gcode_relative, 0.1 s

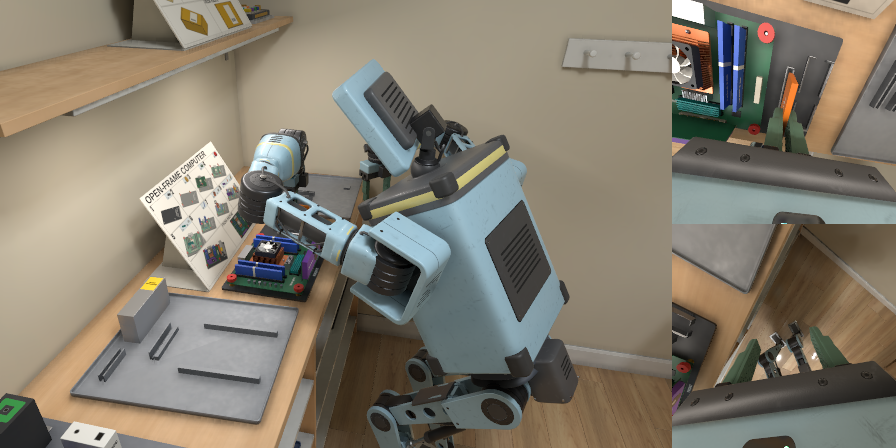R 410 -222 113, 0 0 -100, -33 -94 0, 70. L 546 30 124, 0 1 -100, 42 -91 -1, 6. Base. Camera -310 963 786, 52 -70 -50, -80 -60 2

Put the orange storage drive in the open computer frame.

T2 G91 G1 X-0.3 Y-0.9 Z-8.1 A0.0 B0.0 C0.0 S0.0
